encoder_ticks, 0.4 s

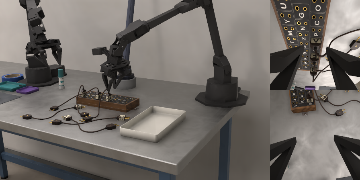R joints 43 -23 131 19 48 135, 254 -226 1003, 14 46 -88, 97 -23 4, 66. L joints 53 16 98 15 55 -53, 301 80 938, -4 -30 -95, 99 -14 0, 39. Camera 1494 711 1316, -88 -39 -28, -40 92 -3
2532,1789,3543,2264,2590,3589,66,2649,2225,3160,2219,2675,1447,39

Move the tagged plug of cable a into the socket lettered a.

2532,1789,3543,2264,2590,3589,66,2572,2132,3174,2257,2747,1372,39
